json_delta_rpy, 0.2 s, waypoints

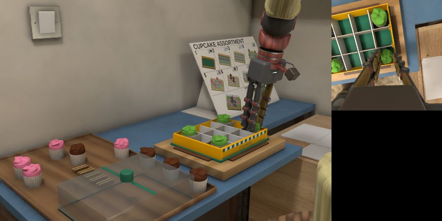R 244 -742 86, 16 -10 -98, -54 -84 0, 32. Camera 125 243 393, 35 -89 -28, -93 -36 0

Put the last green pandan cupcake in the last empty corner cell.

{"arm": {"position": {"x": 0.0, "y": 0.5, "z": -2.0}, "rotation": {"roll": -0.1, "pitch": 0.0, "yaw": -0.5}, "grip": 0.33}}
